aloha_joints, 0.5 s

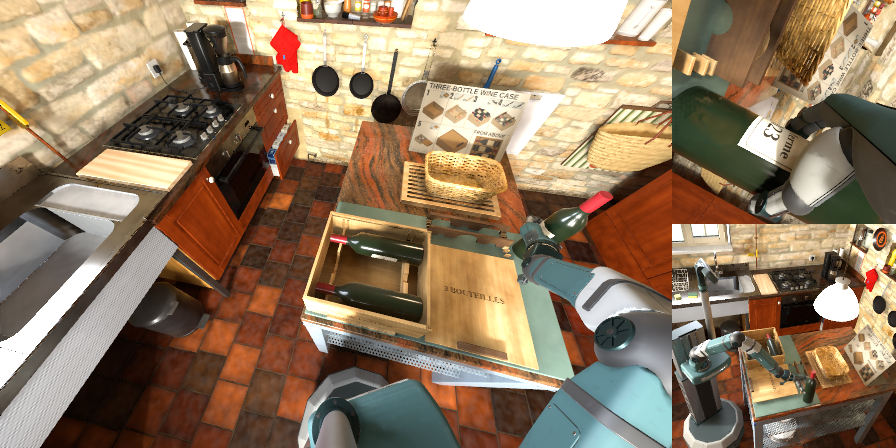R joints -36 49 89 -33 -77, 692 429 1048, 94 -4 -34, 4 100 0, 71, tips 15 5 124, 21 91 125, 4 92 126. Torso joints 701. Base. Head 75 55. Camera -41 243 1642, 15 55 -82, 97 -26 0
[-0.636, 0.863, 1.558, -0.576, -1.351, 0.74, 0.015, 0.005, 0.124, 0.021, 0.091, 0.125, 0.004, 0.092, 0.126, 0.701, 0.000, 0.000, 0.000, 1.307, 0.961]

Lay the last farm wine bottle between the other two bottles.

[-0.636, 0.831, 1.570, -0.557, -1.351, 0.54, 0.017, 0.042, 0.118, 0.020, 0.067, 0.123, 0.004, 0.076, 0.123, 0.701, 0.000, 0.000, 0.000, 1.304, 0.960]
